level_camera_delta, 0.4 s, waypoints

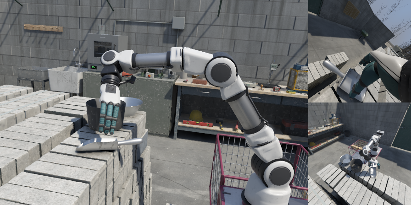R -127 294 766, -11 98 -14, 21 -12 -97, 92, tips 15 -5 125, 21 100 126, 4 104 125, -12 104 122. Camera 1481, 2 26 97, 100 -7 0

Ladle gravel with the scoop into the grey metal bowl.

R497549501499500500504t500496499i500503499m500499500r500500500
